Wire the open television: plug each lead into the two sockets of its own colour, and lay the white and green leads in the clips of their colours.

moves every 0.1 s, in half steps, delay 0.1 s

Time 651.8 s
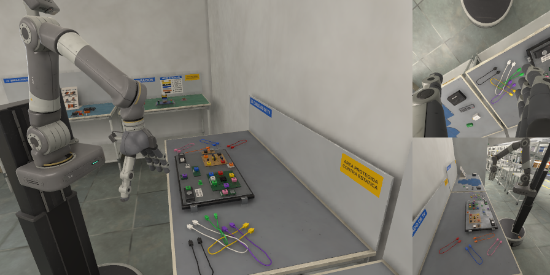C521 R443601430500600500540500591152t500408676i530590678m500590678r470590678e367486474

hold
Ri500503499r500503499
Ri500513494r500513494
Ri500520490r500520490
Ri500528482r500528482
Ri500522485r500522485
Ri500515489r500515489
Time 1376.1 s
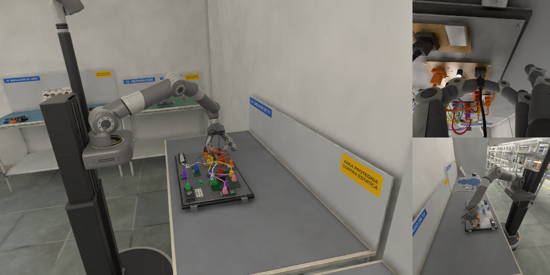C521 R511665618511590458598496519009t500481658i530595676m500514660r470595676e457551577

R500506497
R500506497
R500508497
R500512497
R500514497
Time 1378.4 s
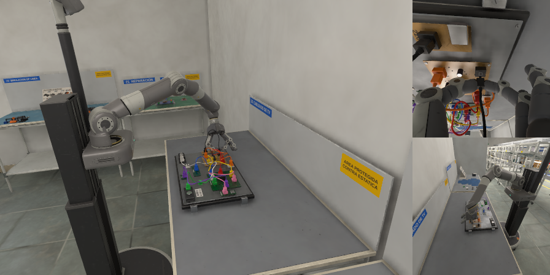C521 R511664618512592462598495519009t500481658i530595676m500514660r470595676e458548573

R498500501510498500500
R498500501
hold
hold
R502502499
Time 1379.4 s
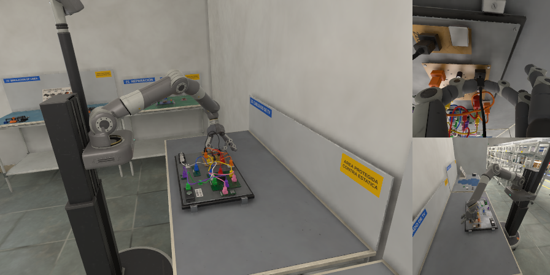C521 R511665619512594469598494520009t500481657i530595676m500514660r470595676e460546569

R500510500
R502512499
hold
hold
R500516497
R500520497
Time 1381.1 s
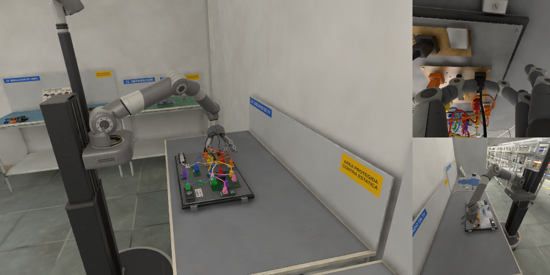C521 R511667619512594469598494520009t500481657i530595676m500514660r470595676e460547570

hold
Rt500512493m500480488
Rt500499500m500499500
Rt500498500m500501500
Rt500497500m500502500
Rt500497499m500502499
Rt500493500i500509496m500508499r500508496
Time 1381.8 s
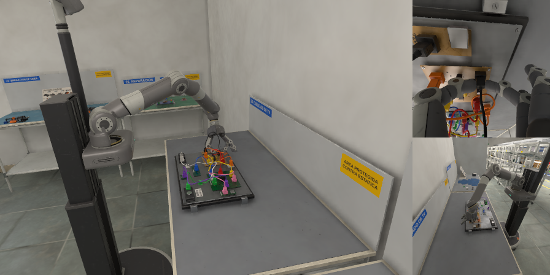C521 R511667619512594469598494520014t500479658i530595676m500516661r470595676e460547570

Rt500494500i500517491m500508499r500516491
Rt500497501i500520488r500517491
Ri500519486m500502500r500516490
Rt500501500i500513490r500513490
Ri500510492m500499500r500511491
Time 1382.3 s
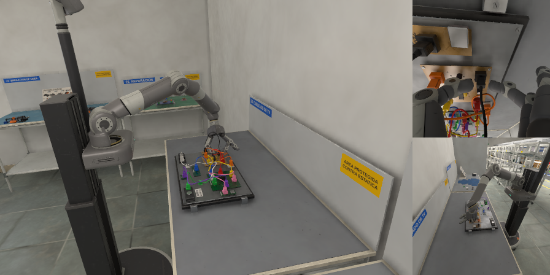C521 R511667618512594469598494520027t500474658i530614665m500524660r470612667e460547569

Rr500508493
hold
Ri500502499r500503498
hold
R499496506
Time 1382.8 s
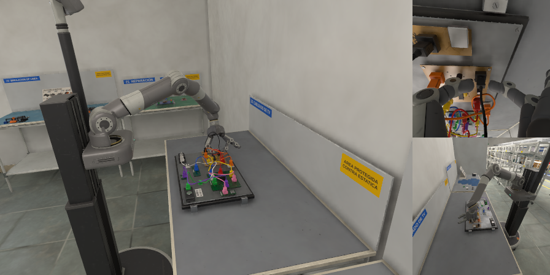C521 R511667618512594469598494520026t500475658i530624657m500523660r470624657e460547570

R498488517
R499480528i500502498
R502474536503500500500
R510472543506500505500
R520470550509498508500e502526513
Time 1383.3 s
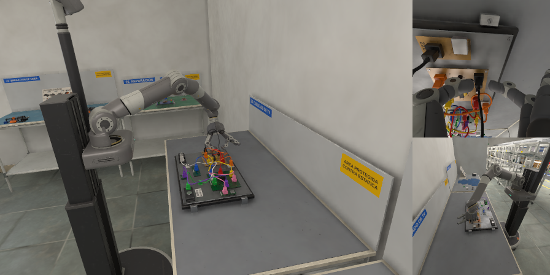C521 R511663624512595470598494520026t500475658i530623659m500523660r470625657e458547572

R531470554513498508500e506532511
R539464555519500508500
R540458550522500509500
R535458543522500509500
R530464533519500506500
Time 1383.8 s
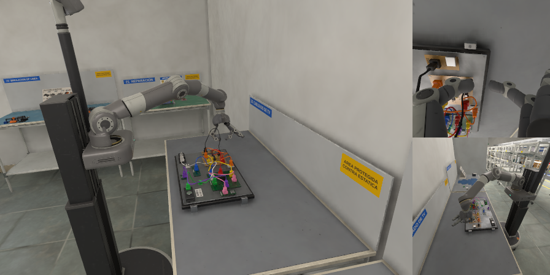C521 R519653639504599484598499521026t500475658i530623659m500523660r470625657e459555576

R520472520515500504500
R512482509508500501500
R505492504504500499500
hold
hold
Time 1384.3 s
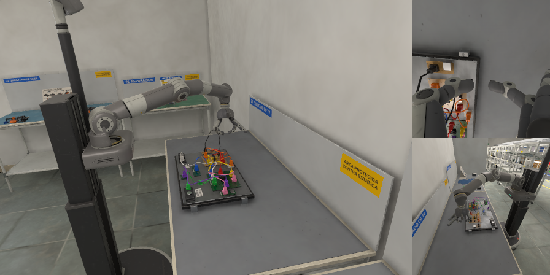C521 R524647645501600495598500521026t500475658i530623659m500523660r470625657e460557575

hold
R500468490502502503500
R501436479504502505500
R504418462503502508500
R501422452503502510500
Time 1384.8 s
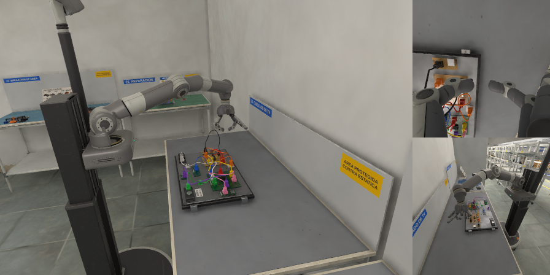C521 R524638642499600497598502520025t500475658i530623659m500523660r470625657e460552572

R498440434504504512500e513452435
R493462415502504513500
R493484398502504516500
R489502393500504517500
R485516398499504516500
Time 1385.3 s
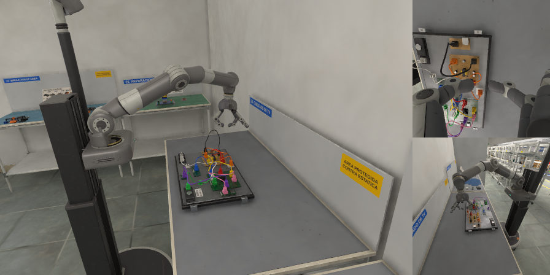C521 R522626620487599500598513517025t500475658i530623659m500523660r470625657e463538554

R484526409500504513500
R482538423500504510500e508496441
R483548438499504508500e510508450
R485552451499502506500
R487548460501502504500
